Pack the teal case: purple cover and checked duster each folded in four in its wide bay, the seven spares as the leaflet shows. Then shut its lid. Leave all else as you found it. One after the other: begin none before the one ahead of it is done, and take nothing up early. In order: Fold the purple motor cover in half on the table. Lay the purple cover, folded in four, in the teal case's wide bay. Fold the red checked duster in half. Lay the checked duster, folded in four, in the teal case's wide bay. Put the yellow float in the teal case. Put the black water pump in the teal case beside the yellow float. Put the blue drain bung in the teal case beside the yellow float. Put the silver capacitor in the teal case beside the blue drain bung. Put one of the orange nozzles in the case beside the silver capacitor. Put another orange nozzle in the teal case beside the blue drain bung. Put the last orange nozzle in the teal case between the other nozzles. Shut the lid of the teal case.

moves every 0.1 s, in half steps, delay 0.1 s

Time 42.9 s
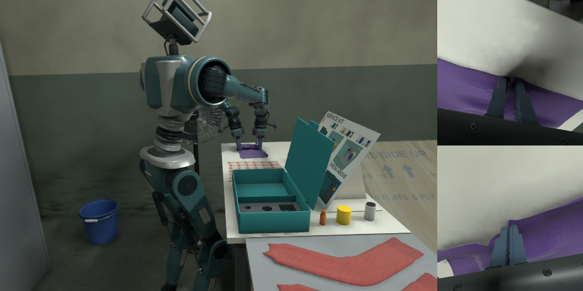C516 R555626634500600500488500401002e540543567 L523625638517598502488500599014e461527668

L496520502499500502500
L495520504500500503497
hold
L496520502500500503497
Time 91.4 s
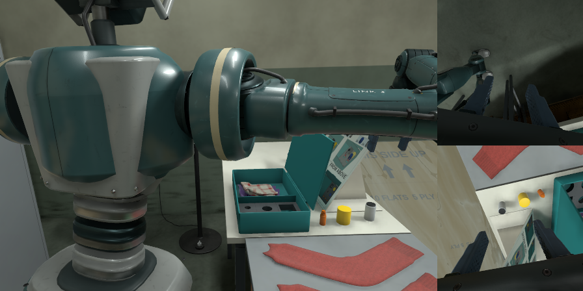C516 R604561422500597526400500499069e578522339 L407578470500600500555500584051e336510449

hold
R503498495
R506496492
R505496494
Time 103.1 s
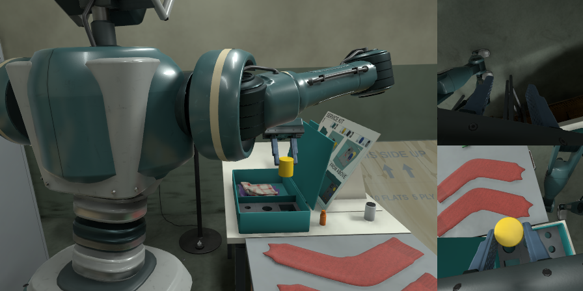C516 R543574435502581441400500497038e574511400 L407578470500600500555500584051e336510449

R496552535502462499500
R498552534500462500500
R499552536500462500500
R499552536502462499500
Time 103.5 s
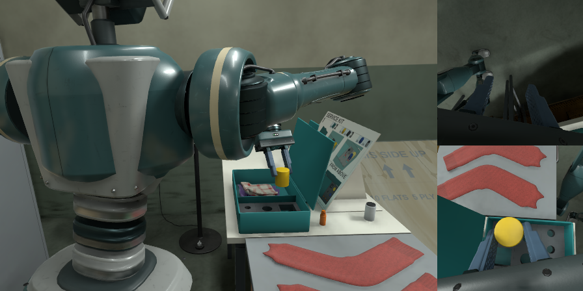C516 R543585442518581444405500469038e568514411 L407578470500600500555500584051e336509449

R499552536501462497500
R500550534500464500500
R498532521500476500500e479506521
Re492500509
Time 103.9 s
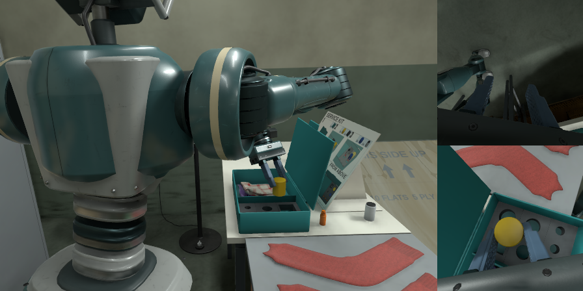C516 R543596449533580450416500445038e561520419 L407578470500600500555500584051e336509449

R500500500
hold
R503500497
R517504482
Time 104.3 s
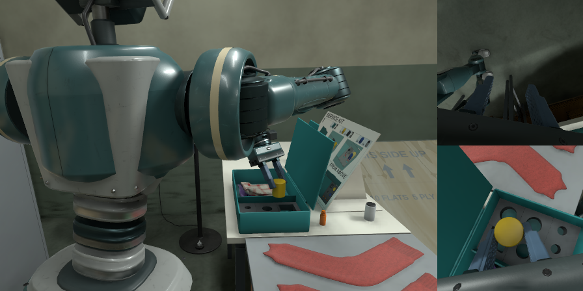C516 R543597450533581451417500444038e561520420 L407578470500600500555500584051e336509449

R533510464
R539516456500502500500
R537520457
R526528471
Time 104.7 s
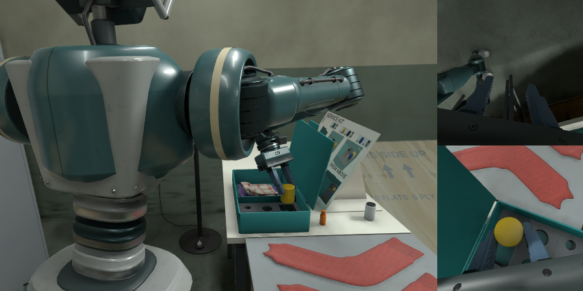C516 R550599442533581451417501444038e566520414 L407578470500600500555500584051e336509449

R515538483e506512492
R506544494e495514506
R501542497
R500528500
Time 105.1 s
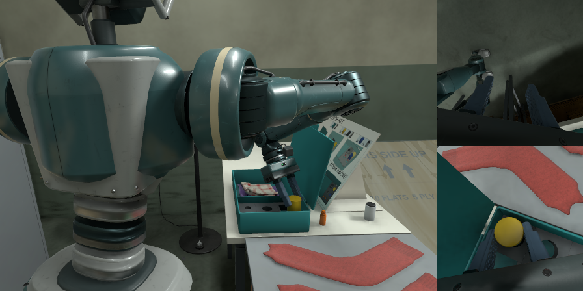C516 R553607439533581451417501445038e567523412 L407578470500600500555500584051e336509449

hold
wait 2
R498500501
R498502501
R498506501
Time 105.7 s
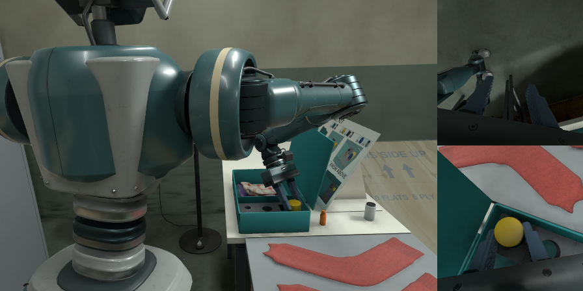C516 R553610439533581451417501444038e567524412 L407578470500600500555500584051e336510449

R498510501
R498512501
R500512500
R500510500
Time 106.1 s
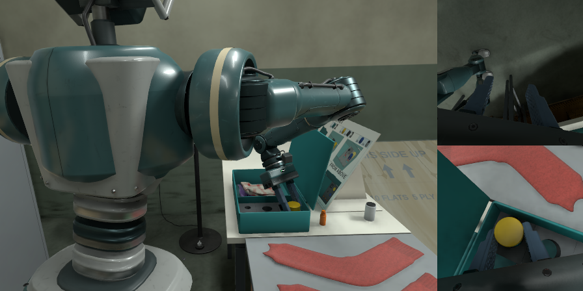C516 R552611439533581451417501444038e566526413 L407578470500600500555500584051e336510449

R500512500
R500512500
R500512500
R500512500
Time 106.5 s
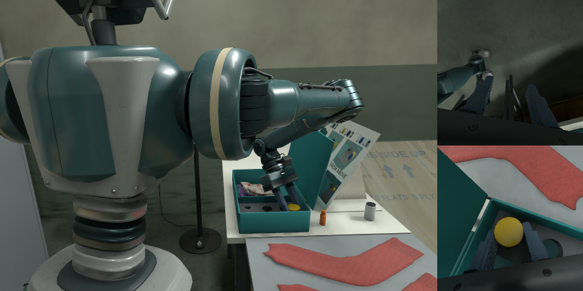C516 R552614439533580451417501444038e566527413 L407578470500600500555500584051e336510449

R500512500
R500510500
R500510500
R500512500
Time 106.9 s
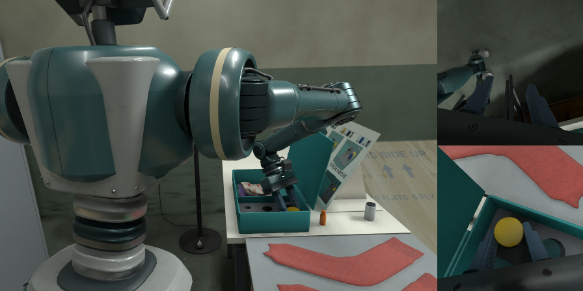C516 R552616439534581451417501444038e565528414 L407578470500600500555500584051e336510449

R500512500
R500500500
hold
hold
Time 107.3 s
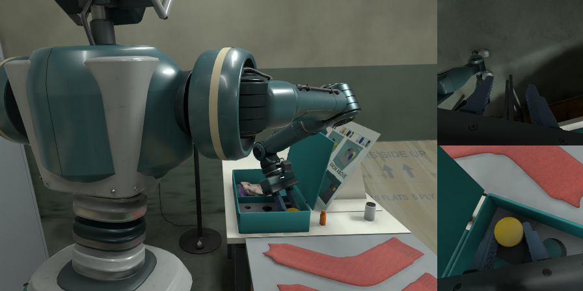C516 R552617439534580451417501444038e565529414 L406578470500600500555500584051e336510449

hold
hold
hold
R500500500500500500510 L492504509500484500509
R500494500500500500506 L483510518499468498518
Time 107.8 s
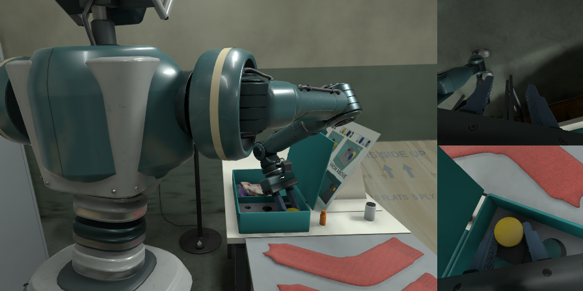C516 R552617439534581451417501444040e565529414 L406578470500600500554500584051e336510449

R500466500 L479512521499462498500
R499434498503500501500 L480512523499462498516
R496422495508500504500 L480510523499462498500
R488428489511500509504 L479510521499462498500
